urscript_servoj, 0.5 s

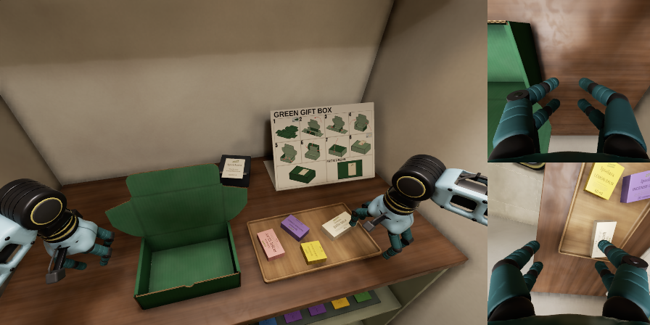R joints 109 92 -118 118 78 -77 10, 401 -419 946, 12 -7 -99, 95 31 10, 84, tips 18 -50 131, 19 50 131, -19 50 131, -19 -50 131. L joints 34 42 -29 109 50 -106 -55, 490 257 951, 17 0 -99, 0 100 0, 28, tips 19 22 131, 19 -22 131, -19 -22 131, -19 22 131. Torso joints 730. Base. Head -13 38. Camera 137 -20 1443, 77 -17 -61, -22 -98 0
servoj([1.8986, 1.6039, -2.0658, 2.0536, 1.3631, -1.3478, 0.1680]) # right
rq_move(64) # right
set_thumb([0.018, -0.050, 0.131]) # right
set_index([0.019, 0.050, 0.131]) # right
set_middle([-0.019, 0.050, 0.131]) # right
set_ring([-0.019, -0.050, 0.131]) # right
servoj([0.5997, 0.7373, -0.4993, 1.8985, 0.8725, -1.8580, -0.9549]) # left
rq_move(192) # left
set_thumb([0.019, 0.022, 0.131]) # left
set_index([0.019, -0.022, 0.131]) # left
set_middle([-0.019, -0.022, 0.131]) # left
set_ring([-0.019, 0.022, 0.131]) # left
set_torso([0.730])
set_base([0.000, 0.000, 0.0000])
set_head([-0.2205, 0.6586])

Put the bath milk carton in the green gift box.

servoj([1.7476, 1.1665, -2.0536, 1.5204, 1.6409, -1.2424, 0.0070]) # right
set_index([0.019, 0.051, 0.131]) # right
set_middle([-0.019, 0.051, 0.131]) # right
set_index([0.019, -0.022, 0.132]) # left
set_middle([-0.019, -0.021, 0.131]) # left
set_base([0.000, 0.000, -0.0001])
